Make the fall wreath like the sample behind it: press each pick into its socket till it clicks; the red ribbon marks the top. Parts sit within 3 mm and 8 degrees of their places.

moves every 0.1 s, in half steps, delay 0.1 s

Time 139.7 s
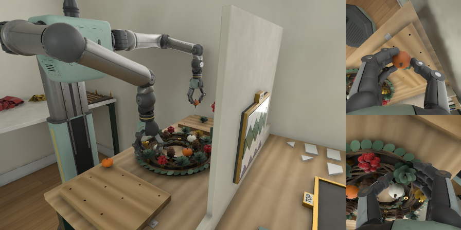C520 R475605430500600500402500519055t500467644i523531646m500539647r477530646e428497384 L537586550501600500597499525036t500523643i523483645m500469647r477480645e485493597

R475428493t500498500i500503500m500500499r500503500 L459496397
R446444482500504500500t500501500m500496499e466460462 L457498399
R419468471502508500500m500495499e448474446 L457498397
R403488465502510502500i500497500m500496500 L459498395e542490430
R399498465500510502500m500496500 L459498393e541486420
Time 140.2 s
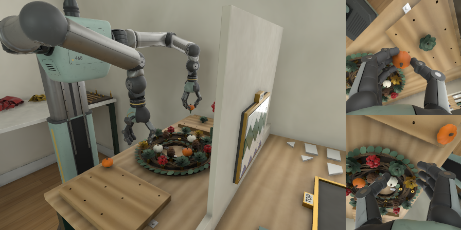C520 R464591426501600500402501522063t500461645i523538646m500542646r477537646e420487375 L527585523500600501597500525036t500523643i523483645m500469647r477480645e495491583

R405500466500510500500m500496500 L461498399e537484420
R409502468500510500500 L459498399e534478413
R420510473500510502500 L459498397e530478407
R438524479500510502500 L460500401e524490406
R465526488500508500500 L467502416e517500419
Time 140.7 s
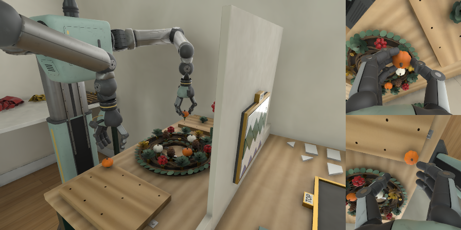C520 R440592417500600500405500531058t500461645i523537646m500537646r477537646e403488362 L516586494500600501597500525036t500523643i523483645m500469647r477480645e505486560

R483524494500506500500 L473508431498500502500e511506435
R494514499 L482516458
L488518479
L495512493
R498498502 Lt500476490r500511496
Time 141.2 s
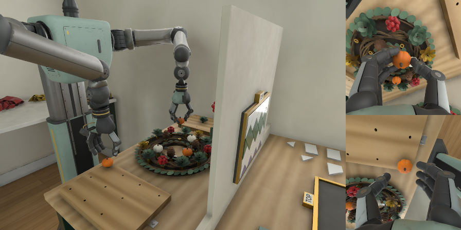C520 R435597415500600500406500535058t500461645i523537646m500537646r477537646e399491360 L511589478500600500597500525036t500523643i523483645m500469647r477480645e508487545

L498498502
hold
hold
hold
L500498502
R500498502 L500498504
